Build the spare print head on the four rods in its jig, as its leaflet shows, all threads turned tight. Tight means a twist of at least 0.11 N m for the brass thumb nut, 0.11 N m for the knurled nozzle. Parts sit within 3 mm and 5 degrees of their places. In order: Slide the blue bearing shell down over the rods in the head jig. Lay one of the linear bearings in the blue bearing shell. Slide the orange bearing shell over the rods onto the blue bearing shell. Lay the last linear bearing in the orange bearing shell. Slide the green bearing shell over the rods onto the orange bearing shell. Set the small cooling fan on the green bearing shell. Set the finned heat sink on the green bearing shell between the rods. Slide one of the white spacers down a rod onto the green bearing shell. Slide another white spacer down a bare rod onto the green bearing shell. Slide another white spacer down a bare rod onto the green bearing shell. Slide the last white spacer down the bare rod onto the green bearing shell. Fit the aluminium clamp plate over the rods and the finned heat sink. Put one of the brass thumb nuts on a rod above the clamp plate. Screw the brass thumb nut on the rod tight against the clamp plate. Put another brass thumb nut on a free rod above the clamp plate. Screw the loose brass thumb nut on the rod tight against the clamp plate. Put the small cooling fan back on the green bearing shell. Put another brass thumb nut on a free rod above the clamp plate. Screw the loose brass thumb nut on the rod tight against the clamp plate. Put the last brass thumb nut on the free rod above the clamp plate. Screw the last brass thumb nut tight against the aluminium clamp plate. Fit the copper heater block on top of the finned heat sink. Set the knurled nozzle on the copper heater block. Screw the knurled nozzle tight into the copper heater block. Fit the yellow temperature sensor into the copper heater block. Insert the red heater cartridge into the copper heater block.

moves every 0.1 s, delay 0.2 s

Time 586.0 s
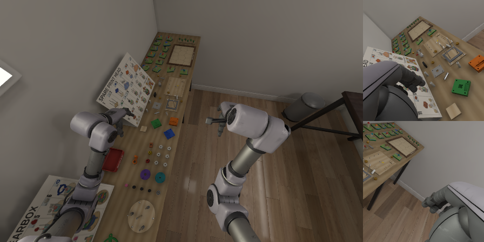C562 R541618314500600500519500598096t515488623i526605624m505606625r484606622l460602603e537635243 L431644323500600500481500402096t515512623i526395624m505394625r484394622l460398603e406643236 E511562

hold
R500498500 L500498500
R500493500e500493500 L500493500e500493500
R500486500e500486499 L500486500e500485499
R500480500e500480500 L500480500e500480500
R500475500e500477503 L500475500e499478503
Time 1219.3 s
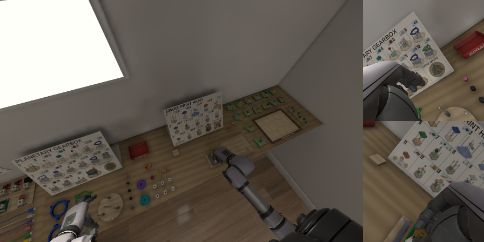C558 R555702307500600500451500587011t515534625i522559626m505560625r488543556l472540551e602645214 L405673242500600500546500411096t515512623i526395624m505394625r484394622l460398603e449649150 E472558

R501498501499444500500i500501500m500501499
R500498501499443501500t500495500i500505500m500505500
R500498500499442501500i501506499m500504500r500499504l500499504
R500499501499443501500t500497500i500504500r500498506
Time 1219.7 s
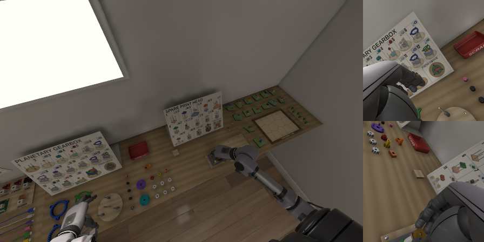C558 R556702307501600500407501536014t515532625i522561626m505562625r488542556l472539551e619636233 L405673243500600500546500411096t515512623i526395624m505394625r484394622l460398603e449649150 E472558

R501502501499443501500i500501500r500498506l500499505
R501502501499456501500i500499500r500500505l500499504
R500501501499477500500
Rr500500502l500500502
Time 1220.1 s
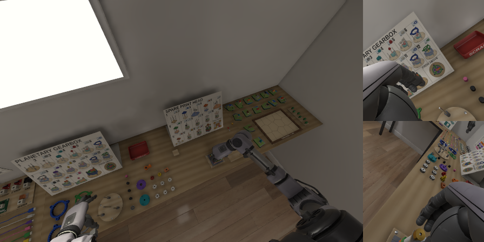C558 R556702307500600501411501455023t515528625i522566626m505566625r489540562l473538556e611640250 L405673242500600500547500411096t515512623i526395624m505394625r484394622l460398603e449649150 E472558

hold
Rr500500501
Rt500504500i500496500m500498501
Rt500506500i499494500m500496501
Ri499494500m500495500
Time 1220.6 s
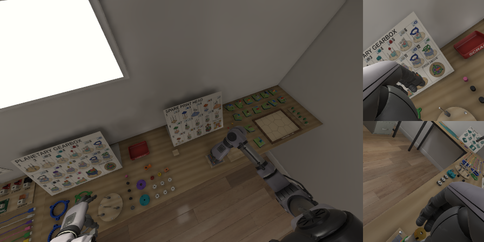C558 R556702308500600500421500438023t515528625i522566625m505566625r489540566l473538559e605643253 L405673242500600500546500411096t515512623i526395624m505394625r484394622l460398603e449649150 E472558

Rt500505500i499494500m500494500
Rt499500500i500499500m500494500
Rt500502499i500497499m500499499
Rt501508498i500494498m500498498r500500499
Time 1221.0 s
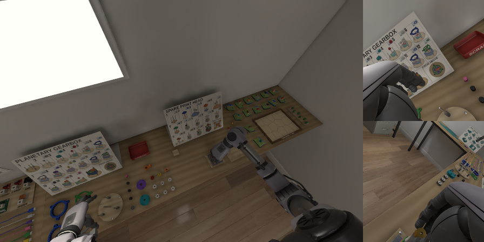C558 R556702308500600500421500438013t515533625i522560626m505561626r489540566l473538559e605643253 L405673242500600500546500411096t515512623i526395624m505394625r484394622l460398603e449649150 E472558

Rt501512497i499493498m500497498r500500497l500500497
R500500500500513500500t501511497
R499499499500537500500m500496498r500500497
R499499498500554500500t501511497i499493498r500500497l500500498
R499498499500559500500t502512496m500494497l500500498
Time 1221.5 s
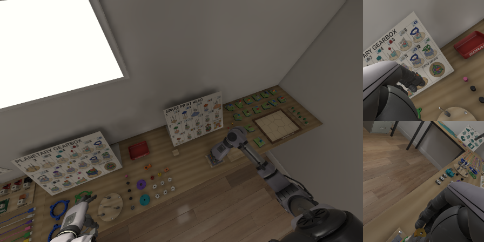C558 R556702308500600500417500444010t515534625i522559626m505560625r489540564l473538557e607642252 L405673243500600500546500411096t515512623i526395624m505394625r484394622l460398603e449649150 E472558

R498498500501560501500t502513495i499493497r500500497l500500498
R498499500501561501500t503514495m500493497l500501498
R498500499501561501500r500501497l500501498
R498500500502561500500l500501498
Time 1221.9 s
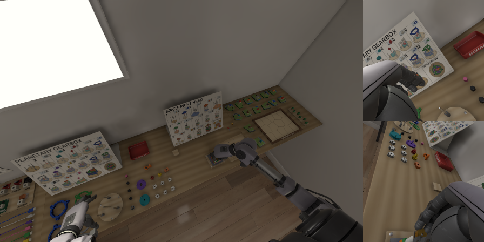C558 R556702307501600499403501523009t514535624i521558626m505560625r489540560l473538555e620635237 L405673243500600500546500411096t515512623i526395624m505394625r484394622l460398603e449649150 E472558

R499500500502549499500
R499500500501524499500t502513496r500501498l500501498
R501499501501506499500
R501499501
